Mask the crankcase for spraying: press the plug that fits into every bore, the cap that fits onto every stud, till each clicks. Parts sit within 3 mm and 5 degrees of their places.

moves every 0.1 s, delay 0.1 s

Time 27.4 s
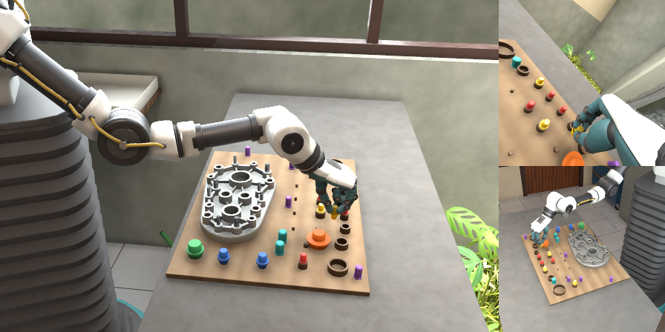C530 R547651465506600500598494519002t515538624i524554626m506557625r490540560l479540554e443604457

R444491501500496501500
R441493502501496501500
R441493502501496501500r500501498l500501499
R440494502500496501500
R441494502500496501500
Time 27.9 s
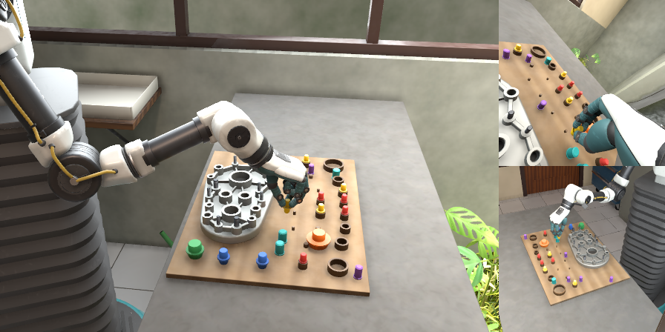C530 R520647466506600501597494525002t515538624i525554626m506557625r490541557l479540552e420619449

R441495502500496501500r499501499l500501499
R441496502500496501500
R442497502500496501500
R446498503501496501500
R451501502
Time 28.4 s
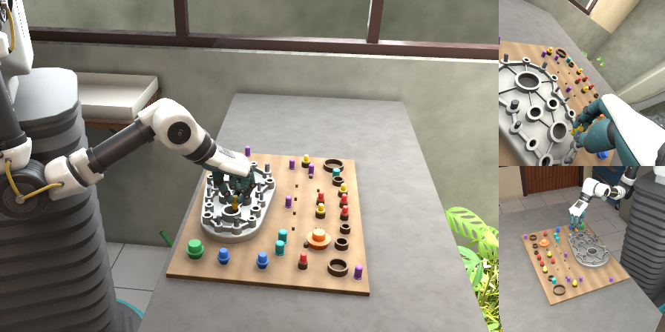C530 R492645466506600501595494531002t515538624i525554626m506557625r490542556l478542551e396625443

R465506502500497500500
R480510502
R492508501
R498504501500500501500
hold
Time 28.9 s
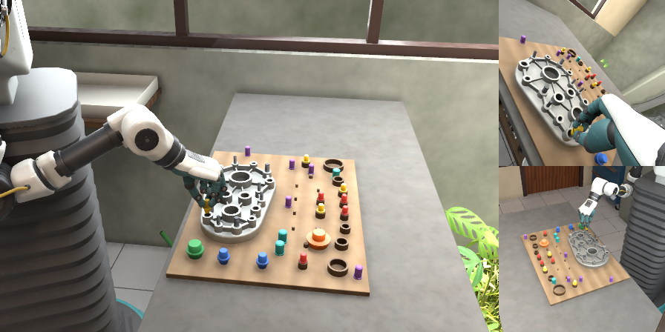C530 R479648466506600501594494534002t515538624i525554626m506557625r490542556l478542551e381625441

hold
hold
hold
Rt504517493r500501500
R501499502
hold
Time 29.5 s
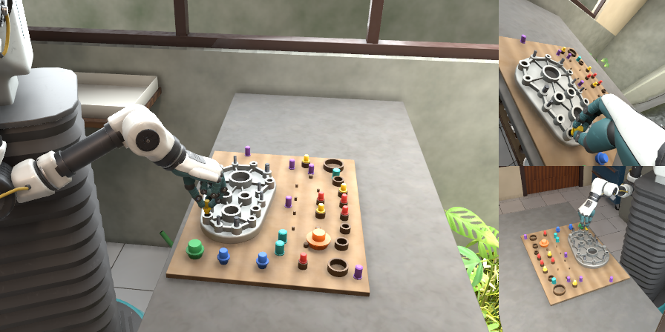C530 R480648466505600502594494534002t516538624i525554626m506557625r490543556l478542551e381625441

R501499502
hold
hold
R500501501
R499503501
R499505501
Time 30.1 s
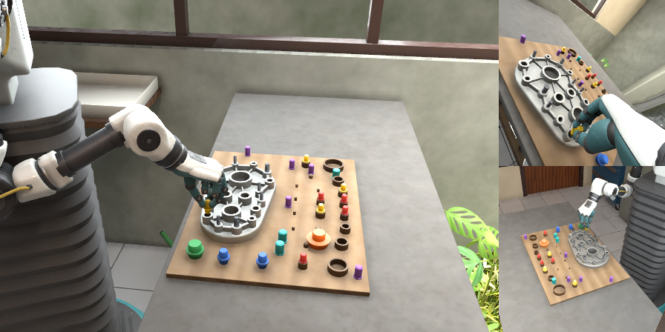C530 R480649466505600502594494534002t516538624i525554626m506556625r490543556l478542551e381625442

R499507501
R500510501
R500512501
R500512501
R500510501
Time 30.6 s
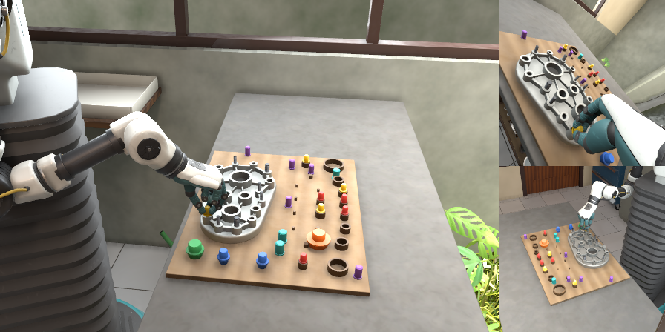C530 R480653466506600502594494534002t516537624i525553625m506556625r490543556l478542551e379625442

R499512501
R500514501t502518494
hold
hold
R499507500
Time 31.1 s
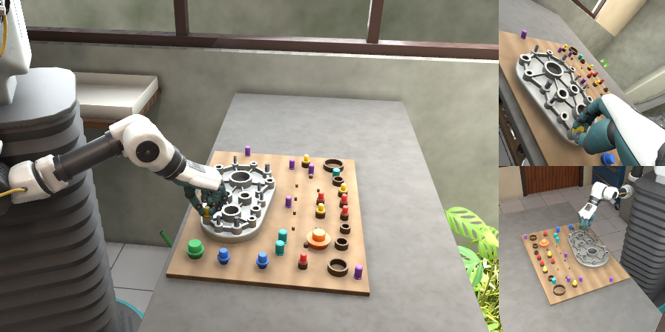C530 R480654466507600502594492534002t516537624i524553625m506555624r490543556l478542551e379625442

R499502500
R499498501
R500495501
R500495501
hold
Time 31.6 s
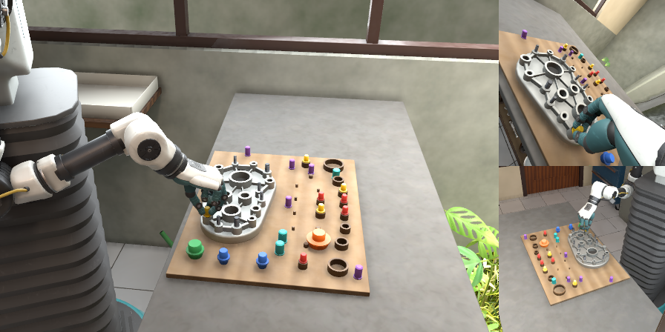C530 R480653466505600502594495534002t516537625i525553626m506556625r490543556l478542551e379625442

hold
R500497501t500509497i498495498m500496498
R500499501t500499500i500499500m500499500
Rt500498500i500502500m500502500
R500498501t500496500i500504500m500504500
R500491501t500492500i500512500m500510500r500499502l500499501
R499484499500501500500i500512499m500511500r500500504l501498505
R497483488500506500500t499496499i499508499m500505500r500499504l500499504
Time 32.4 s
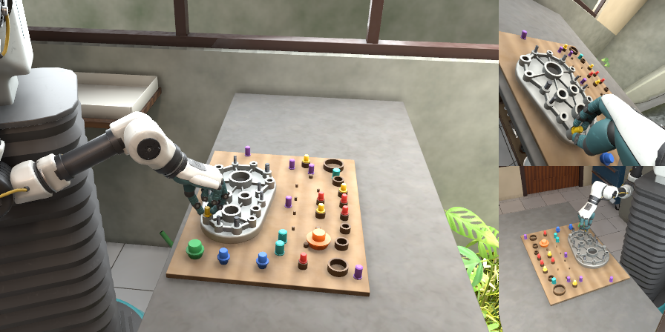C530 R480652466506600502594494534012t516533625i525559626m506560625r490543556l478541551e380625442

R494488476500511500500t499497499i499504499m500502500r500497504l501498504
R491496466500515500500t499493499i499506500m500505500r500498504l500499504
R490503462500517500500t500493500r500498504l501499504
R491509463500517501500r500500502l500501503
R493512469500515500500r500500502l501500502
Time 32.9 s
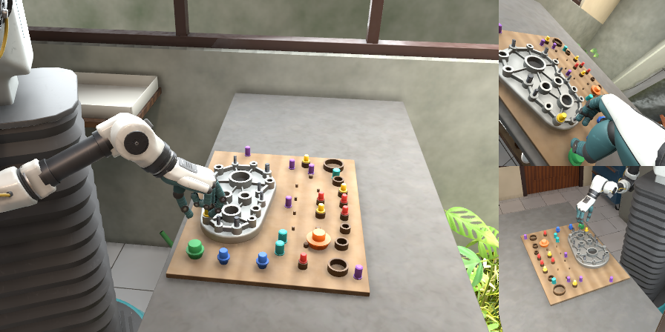C530 R477648454506600501598494517033t515523624i524571625m506571625r490540563l478539558e376621427

R495514480500511500500l500500501
R497515490499506500500r500500502
R499509498
R500504501499501500500
hold
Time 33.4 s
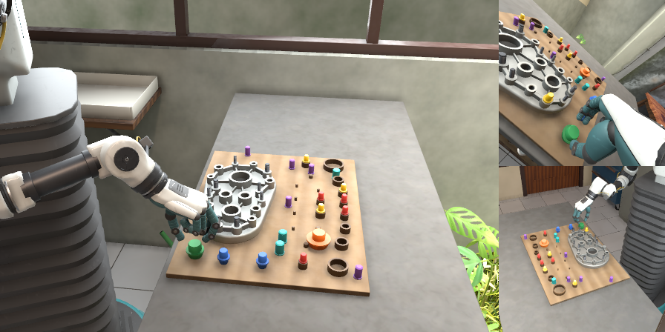C530 R475655445506600500600494501036t515521624i524572625m506572625r490540566l478539560e372618420

hold
hold
R501504501
R501509501500500501500
R500512501
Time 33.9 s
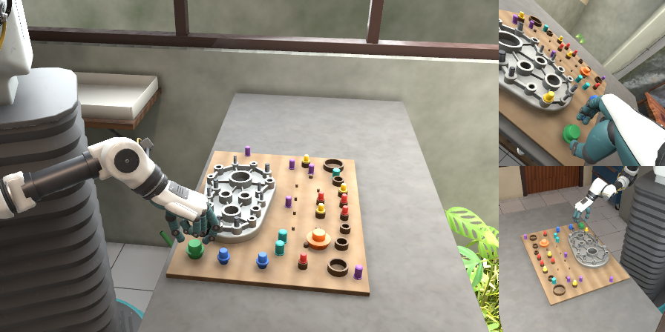C530 R475657445505600500600495500036t515521624i524572625m506572625r490540566l478539560e372618421

R500510501t500504500i500496500m500495500
R500507501
R501504501t500504500i500496500
R501501501t500504500i500496500m500495500
Ri500496500
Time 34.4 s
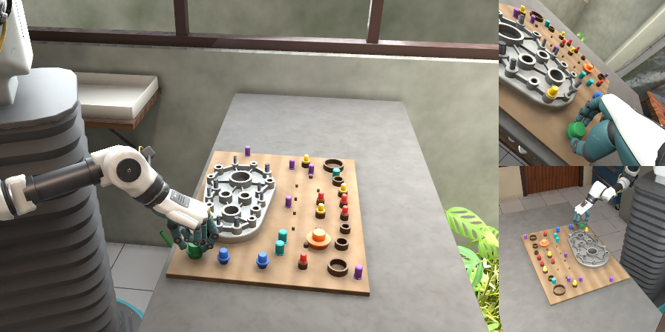C530 R475660445505600500600495500026t515526624i524567625m506567625r490540566l478539560e371619422

Rt500503500i500496500m500495500
Rt500499500i500496500m501500500
Rt500503499i500499500m500499499
R500497501t500510498i499497499m500496498r500501498l501501498
R500489501t501517495i499495498m499493497r500500497
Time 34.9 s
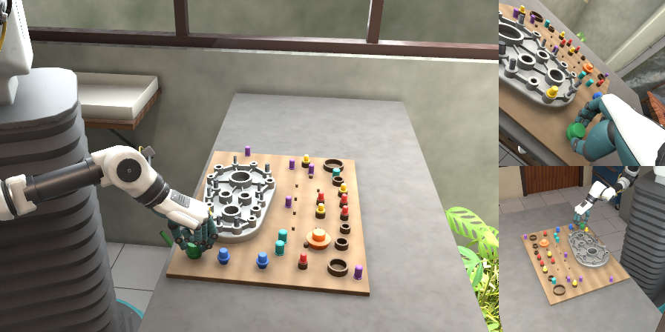C530 R475660445505600500600495500023t515526624i524565625m506564625r490540566l478539560e371619422

R501478502500499500500t501517496i499493498m500492498l501501497
R504466507500493500500i499492498m500491497r500500497
R509461514500487500500r500500497l500500498
R517463524500483500500r500500497l500500498
R524472533500481500500r500500497l500500498
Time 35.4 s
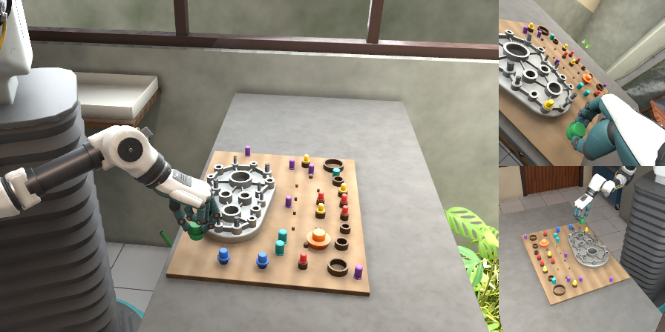C530 R477648448505600500599495511020t515529624i524564625m507563625r490540562l479540556e376617417

R529482541501480500500
R529492543500480500500r500501497l500501498
R528501541500481500500
R524508536500483500500
R516514524500488500500r500501498l500501498
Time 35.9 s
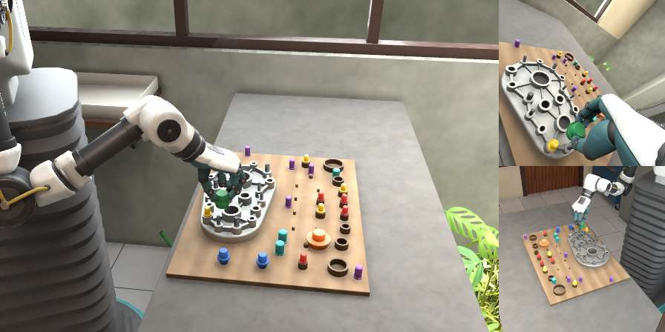C530 R490643466504600502591495542020t515529624i524564625m507563625r490541558l478541553e393624434

R508516512501493500500
R502512503501497500500
Rr499502499
hold
hold
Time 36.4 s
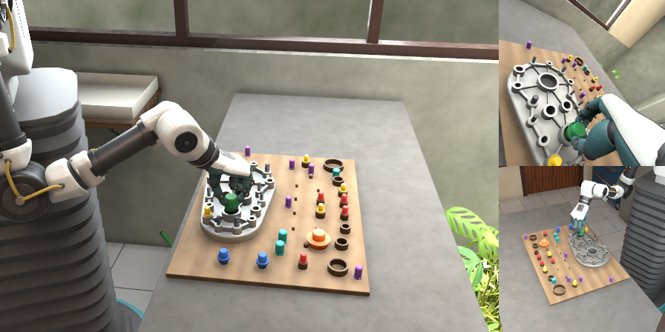C530 R493648470504600503586495550020t515528624i524564625m507563625r490543556l478542551e397624440

R499498502
R499499502
R500500501
R501503500
R501506500
R500508501
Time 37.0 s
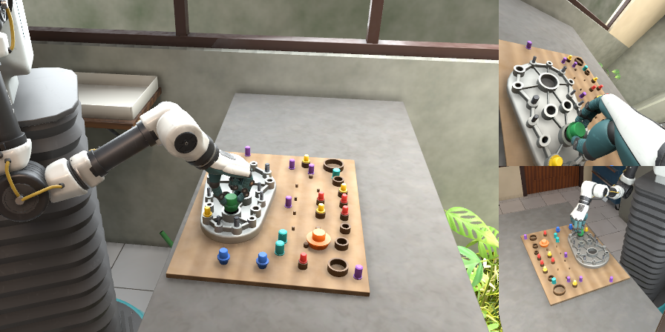C530 R493649471504600503586495550020t515528624i524564625m507563625r490543556l478542551e397625440

R499511502
R499512501
R499511501
R499511500
R499513500
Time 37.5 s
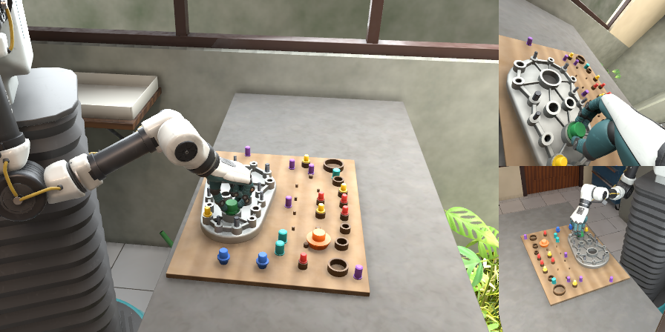C530 R493653471505600503586494550020t515528624i524564625m507563625r490543556l478542551e396625441

R499513500
R500513500
R500510500
R499504500
R499499501
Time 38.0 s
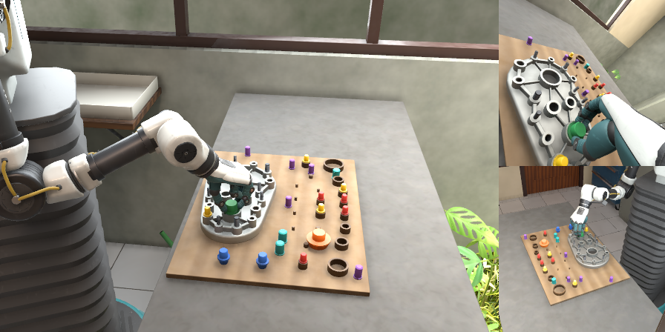C530 R493653471505600503586494550020t515528624i524564625m507563625r490543556l478542551e396625441

R499496501
R499494501
hold
hold
hold
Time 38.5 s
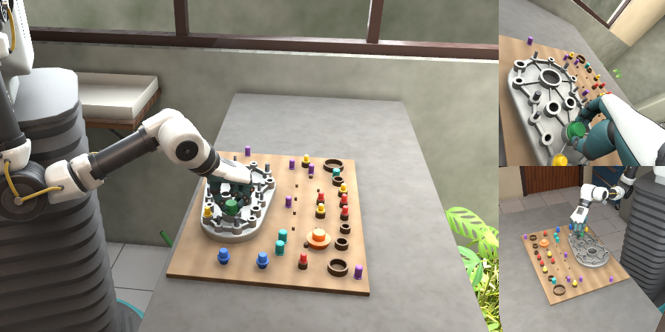C530 R493653471504600503586495550021t515528624i524564625m507563625r490543556l478542551e396625441

R500497501t501508498i499496499m500496498
R500498501t500500499i500499500m500499500
Rt500498500i500502500m500502500
R499497500t500496500i500504500m500504500
R500488499t500494500i500508500m500509500r500499502l500499501
R504480496499501500500t500499500i500502500m500503500l500500503
R518480484499503500500t500502500i500499500r500498506l501498505
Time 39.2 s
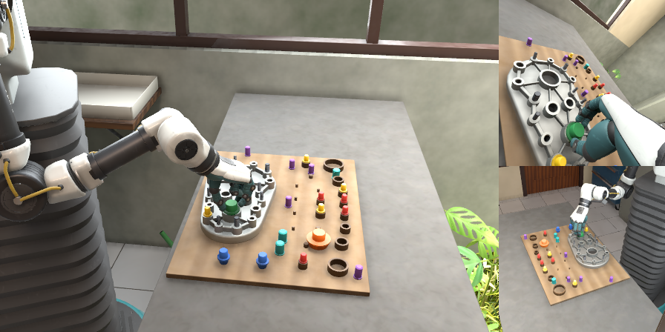C530 R493652470504600503586495550030t515524624i524569625m507568625r490543556l478542551e396625440

R532488471500506500500r500499504l501499503
R541498461500508500500l501497504
R544504459500508500500r500500502l501499503
R541510461499508499500
R535514467499507499500r500500502
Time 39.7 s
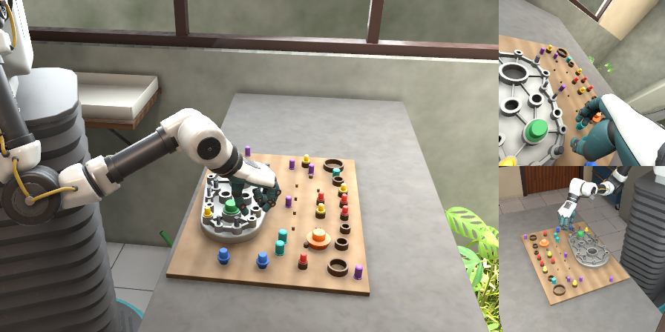C530 R508648457504600502591495542028t516525624i524568625m507568625r490541562l479539557e409619429

R523518478500506499500r500500502l500500502
R512519489r500500502
R503514497r500500502l500500501
hold
Rr500499501
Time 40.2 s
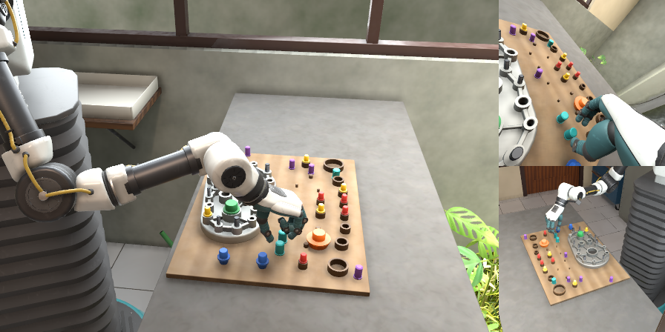C530 R519656446505600502594495535028t515525624i524568625m507568625r490541565l479539560e416616427

hold
hold
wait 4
R499503500
R499508500499501500500
R498511500
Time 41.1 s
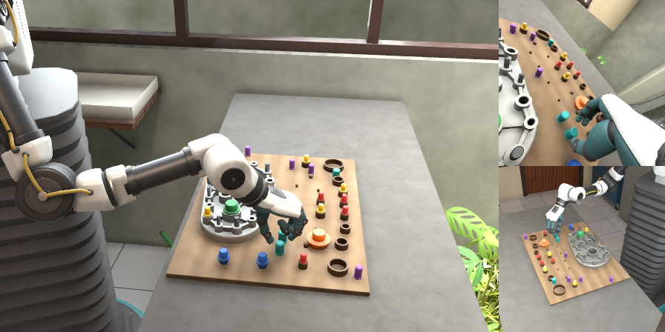C530 R519656446505600502594494535028t515525624i524568625m507568625r490540566l479539560e415616427

R499510501t500505500i500495500m500495500
R499507501500500500500
R500504501i500495500m500495500
Rt499504500i500494500m500495500
Rt499504500i500495500m500495500
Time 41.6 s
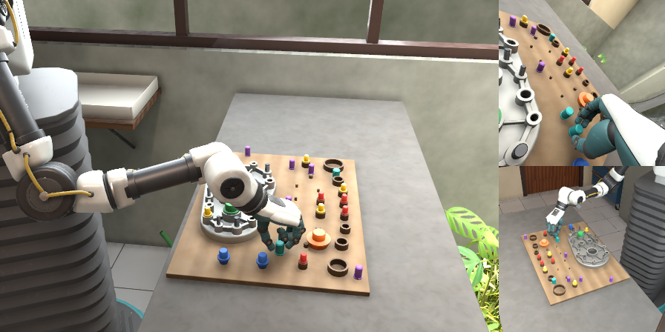C530 R519661446505600501594495534018t516530624i524563625m507564625r490540566l479539560e415617429

Rt500504500i500494500m500495500
Rt500499500i500499500m500495500
R499498501t500502499i500498499m500499499
R499497501t501509497i499495498m499497498r500500499l500500499
R499489501t502517495i498493497m499496497r500500497l501500497
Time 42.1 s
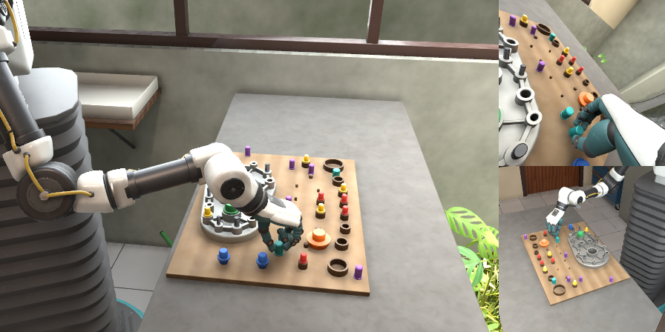C530 R519661446505600501594495534013t515530625i524559626m507558626r490540566l479539560e415617429

R497480501t502514496i499494498
R488471506500497500500m500495498r500500497l501501497
R477469511500494500500t501511497i499493498r500500497l501501497
R466470517500492500500
R460475519500491500500t501513496i498492497m500494497r500500497l500500498
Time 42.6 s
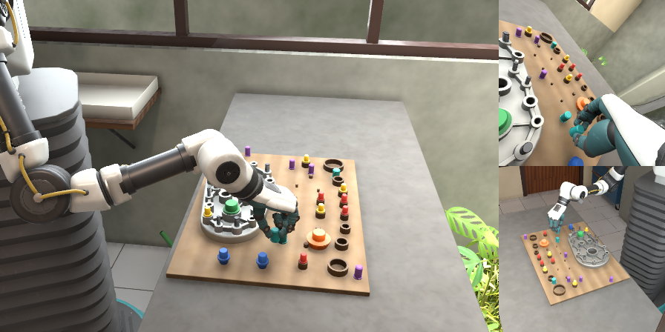C530 R513651449505600501592495539009t515534624i524558625m506558625r490540561l479540555e410617424

R459480520500491501500t502515495i498492497m499493497r500501497l500500498
R462484518500492501500t502516495i498491497l500500498
R473492514501495501500i498492497r500501498l500501498
R485500508501497500500r500501498
R494503504i498491497l500501499
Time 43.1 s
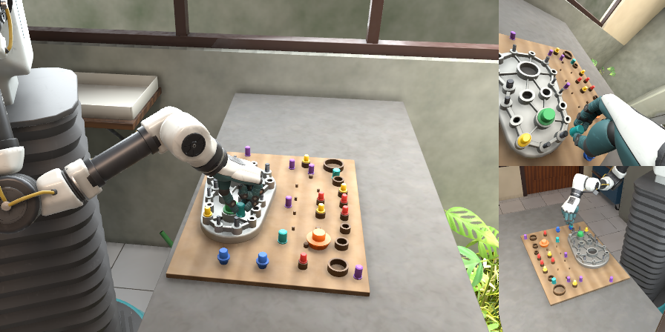C530 R498644456505600502587495549008t514535624i524558625m506557624r490541558l479540553e401617420

R498501502t502510497i498493498m501497499r500501499l500501499
Rr500501499
hold
Rr499501499
R500500502
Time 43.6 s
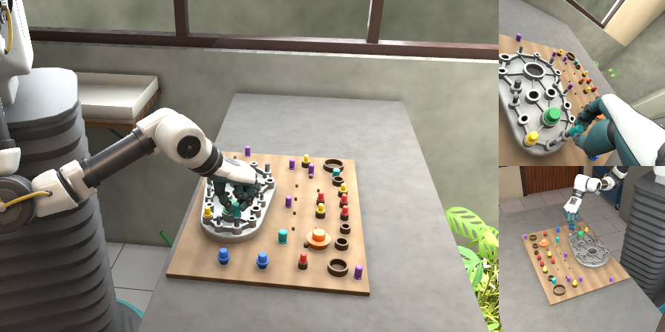C530 R496645457505600503587494550008t515535624i524558626m506558625r490542556l478541551e400618420

R500502503
R500505503
R500507502
R499510501
R499512501
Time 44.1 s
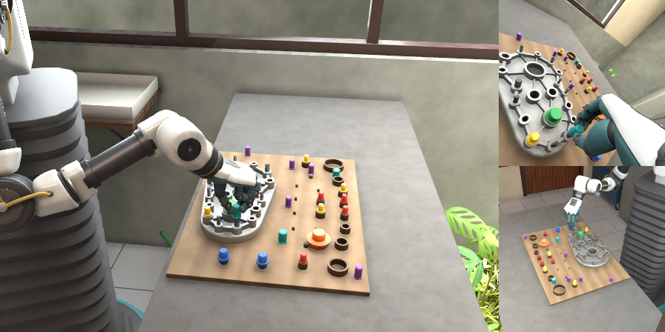C530 R496647458505600503587494550009t515535624i524558626m507558625r489543556l478542551e399618421

R499513501i499492497
R499512501
R499511501t501512496i498491497m499495498
R499510501t502514495m499494497
R499508501t503515495i498490496
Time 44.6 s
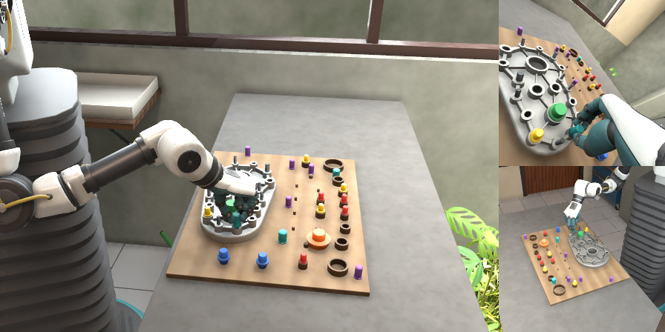C530 R496652457505600503587494550008t514535624i524558626m506558625r489543556l478542551e398620423

R499509501499500501500
R499509501
hold
R499503501
R499499501
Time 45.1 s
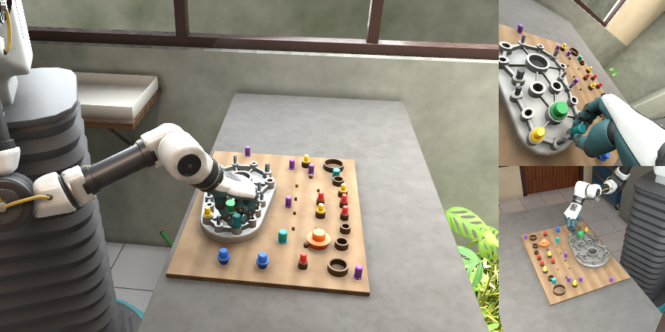C530 R496654458506600502586494550008t513534624i524557625m506557624r489543556l478542551e398620424

R499495501
R499492501
R499491501
hold
hold
